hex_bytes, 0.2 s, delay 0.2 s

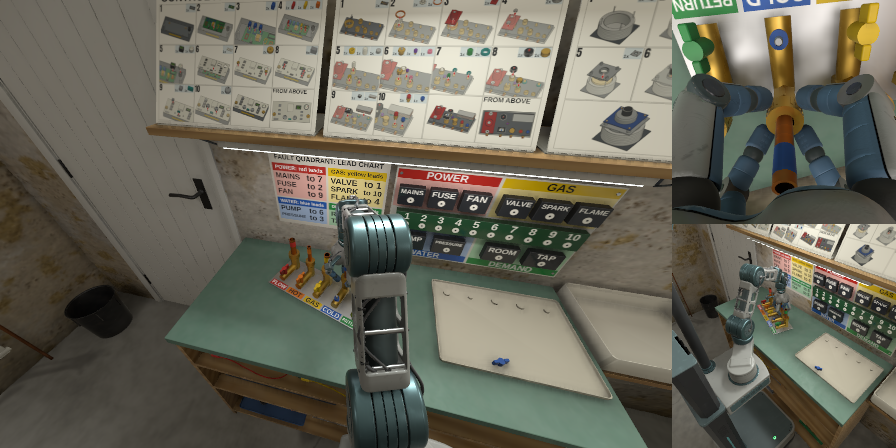R 36 645 538, 0 100 0, -15 0 99, 36, tips 0 -27 156, 28 0 157, 0 28 157, -27 0 157. Base. Camera 734, 0 61 79, 100 0 0

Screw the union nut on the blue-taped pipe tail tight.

7FB7F58038018036C2CFC8008227F38008008008008008007F78007F6800800800
